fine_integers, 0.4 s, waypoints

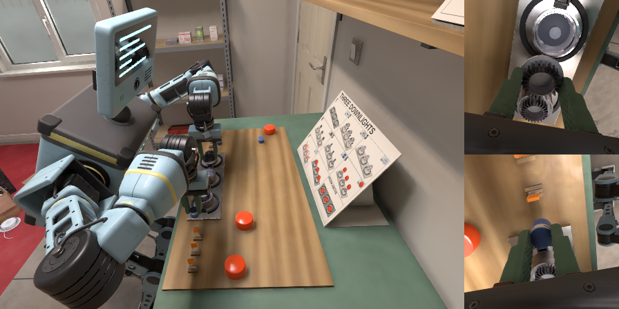R 386 -219 105, 0 0 -100, -100 0 0, 22. L 406 41 109, -1 1 -100, -100 -1 1, 41. Base. Camera 552 -723 643, -6 82 -57, 100 2 -8
38560,-21927,10527,22221,-22181,37,2192,40605,4120,10896,-22326,22090,237,4065,0,0,0

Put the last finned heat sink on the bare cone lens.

38576,-21912,10524,22225,-22187,27,0,39846,-176,9013,-22342,22111,112,3067,2,1,0
